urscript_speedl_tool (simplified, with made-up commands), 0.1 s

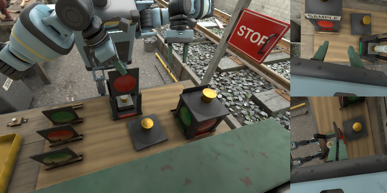R -70 280 382, 42 90 13, 28 1 -96, 4. L 155 317 517, 6 87 -50, -99 0 -12, 55. Base. Camera 578, 3 73 68, 100 -3 0

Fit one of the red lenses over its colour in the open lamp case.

right: speedl(in_tool([-0.012, 0.000, 0.012, -0.08, 0.08, -0.04]), a=5)
right: rq_move(255)
left: speedl(in_tool([0.000, 0.000, 0.000, 0.00, 0.00, 0.00]), a=5)
left: rq_move(128)
set_base([0.000, 0.000, 0.00])
